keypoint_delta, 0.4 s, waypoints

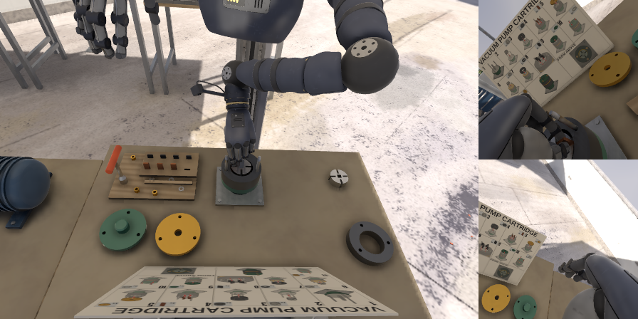R -141 174 398, 0 100 0, -23 0 -97, 96, tips 15 -12 123, 21 106 124, 4 106 125, -13 107 122, -28 104 102. L 20 534 467, 8 99 -13, -4 13 99, 0, tips 15 -39 124, 16 -55 126, 7 -44 66, -10 -41 59, -22 -40 54. Base. Camera 1490, 5 75 66, 100 -6 0

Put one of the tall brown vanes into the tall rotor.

R500500500 L500506500500501500499501500t501494499i501505499m500500500r500500500l500501501 B500500500
